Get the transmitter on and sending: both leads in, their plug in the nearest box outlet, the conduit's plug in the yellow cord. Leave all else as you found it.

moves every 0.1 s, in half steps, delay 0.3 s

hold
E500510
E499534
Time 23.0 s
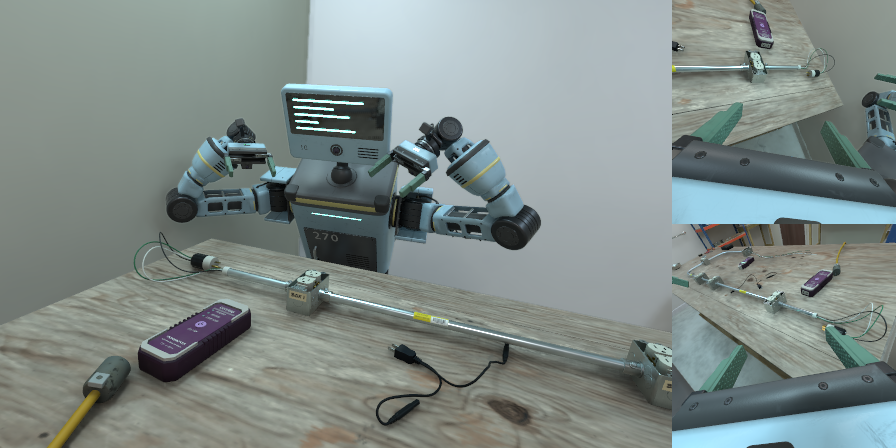C516 R443540507537544418408501460110e375576543 L532537476428561466442474577110e622559478

E499563
E499580
E499576
E499552
hold
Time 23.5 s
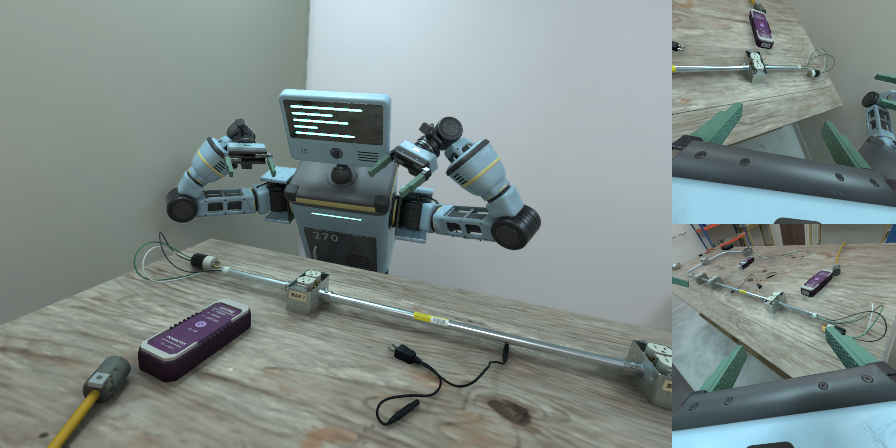C516 R443540507537544418408501460110e375576543 L532537476428561466442474577110e622559478

hold
hold
hold
hold
hold
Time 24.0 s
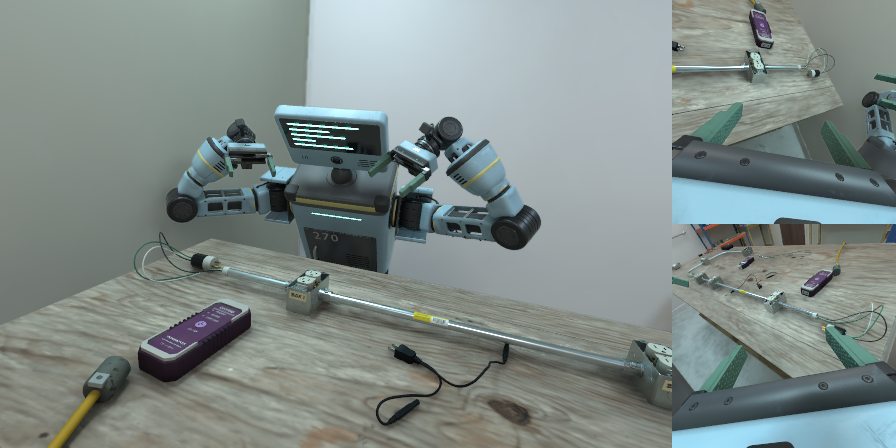C516 R443540507537544418408501460110e375576543 L532537476428561466442474577110e622559478

hold
B501503499
B503509497
B505515495
B507521494
B508526492
B509530490
B511533490
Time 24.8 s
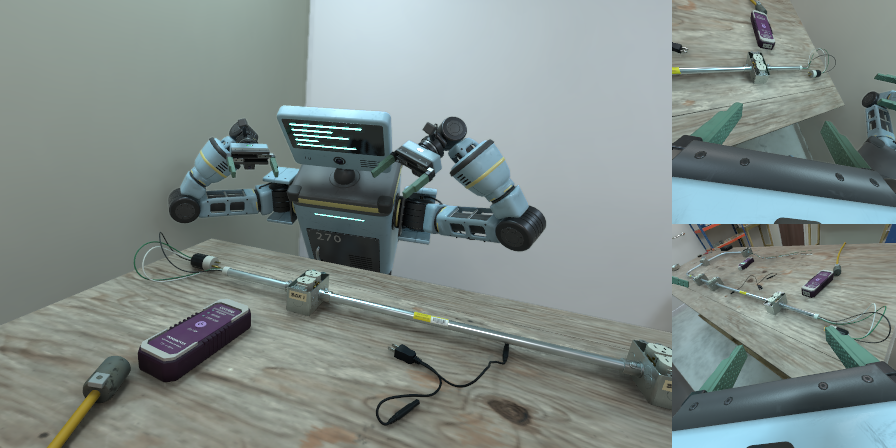C516 R447540505536544418408501461110e379576542 L536537472428561467443474578110e626559474

B512535489
B511535489
B511534489
B511532490
B510530490
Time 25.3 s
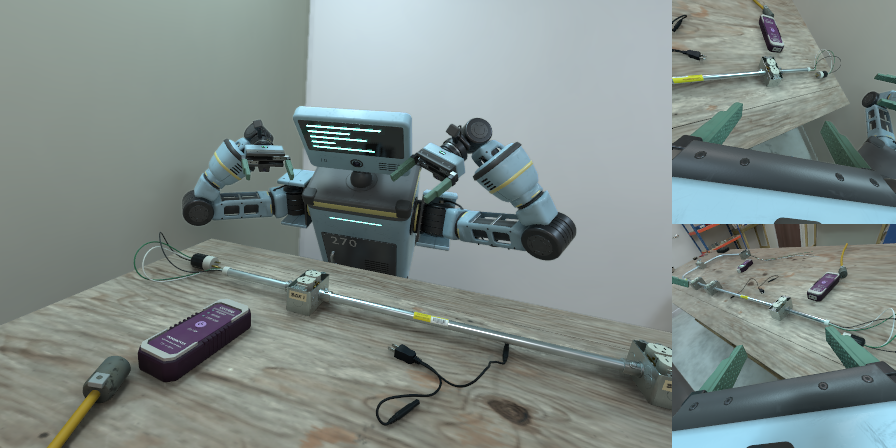C516 R459540497532544416406501465110e393576537 L547537461426561470446474580110e637559459

B508526492
B507521493
B505516495
B503510497
hold
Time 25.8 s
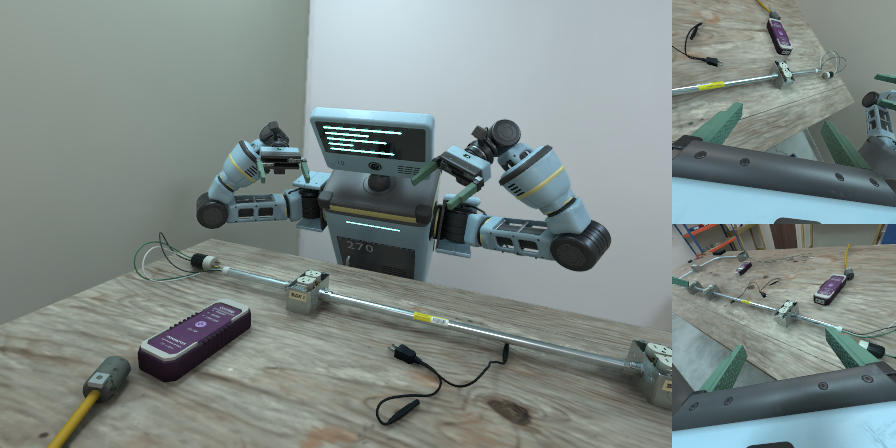C516 R470540490529544415405501468110e405576532 L556537451425561472449474582110e646559446

hold
hold
hold
hold
R500498500
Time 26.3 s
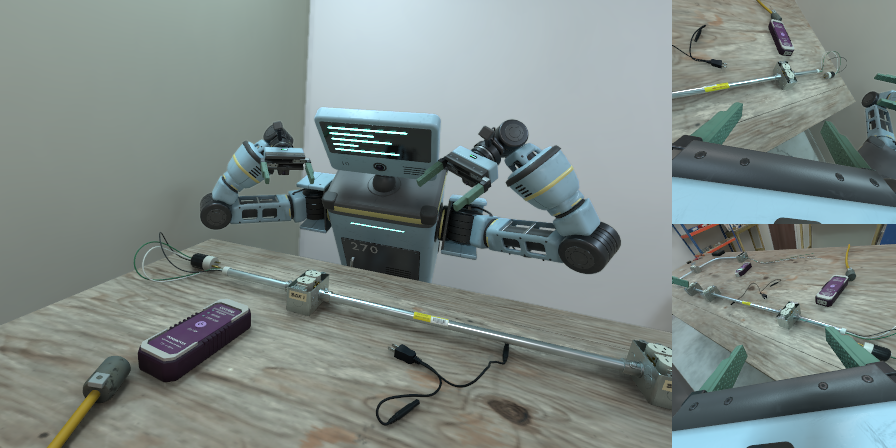C516 R471540489529544415405501468110e407576531 L557537450425561473449474582110e648559444

R501490502e495488515 L501490502e495494498
R501478502e492472529 L501476502e493484498
R501466502e493460533 L501464502e491472499
R501454502498500501500e494450530 L501454502e490462497
R501452502e498452522 L500452500498500501500e489462500
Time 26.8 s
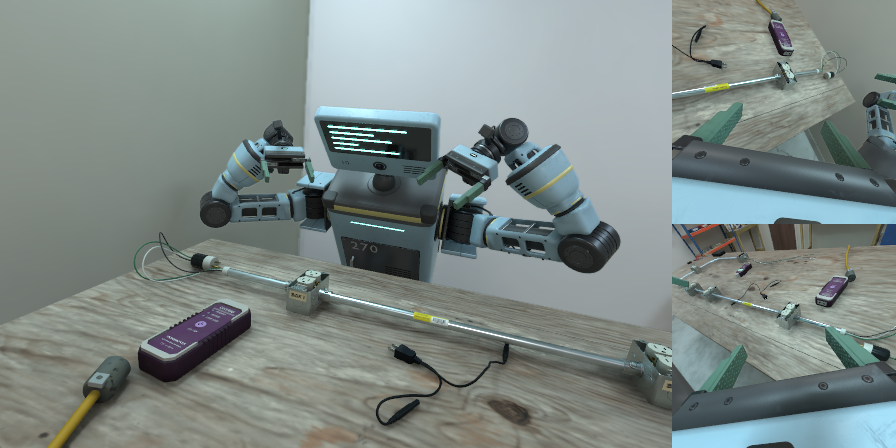C516 R472538489529544415405501468110e406573534 L558534450425561473449474582110e647557443

R500456500e500454517 L500456500e494462500
R500454500e500454517 L500456500e497460503
R500454500e500452517 L500454500e497456503
R500456500e499454515 L500456500e497458503
R500462500e501462513 L500462500e499464503
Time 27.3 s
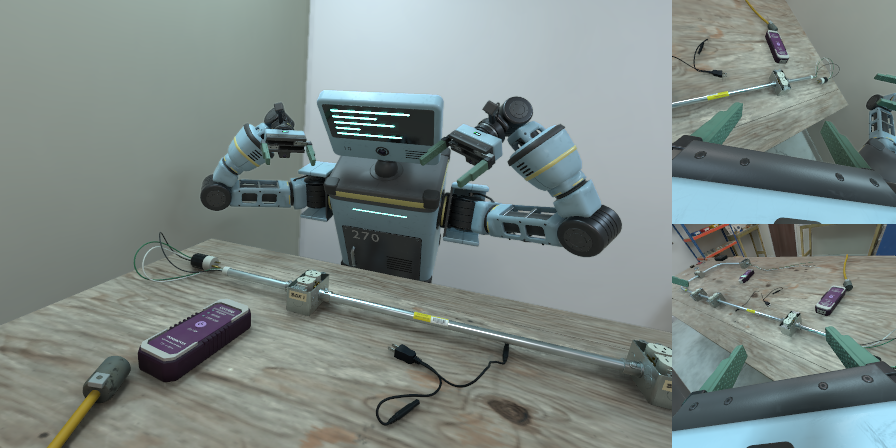C516 R472525489529544415405500468110e406560540 L558522450425560472449475582110e645547443

R500462500e501460513 L500460500e499462503
R500458500e501458513 L500456500e497460503
R500458500e501456513 L500458500e500460504
R500464500e501464513 L500464500e500466504
R499468498e501466515 L499468498e502468506
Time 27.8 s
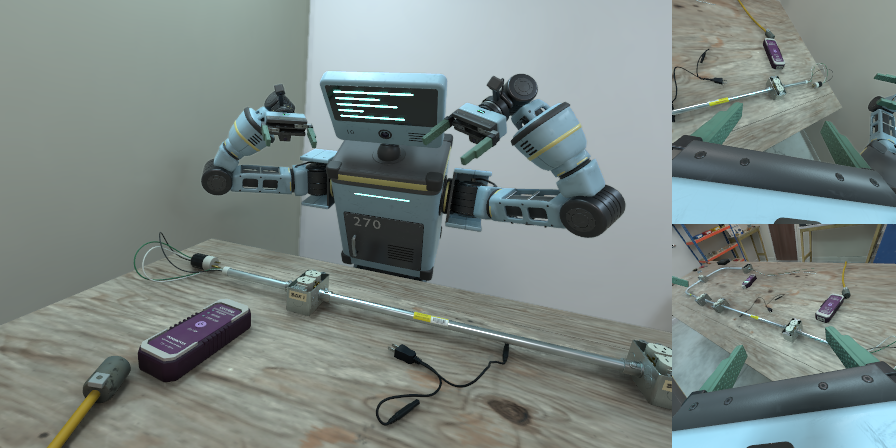C516 R472514489529544415405501468110e406548543 L558510450425560472449475582110e644536444

R499472498e500468522 L499474498e505472507
R497484497502500499500e500478522 L499486496502500499500e504482505
R499498498
R499502498
R500500500
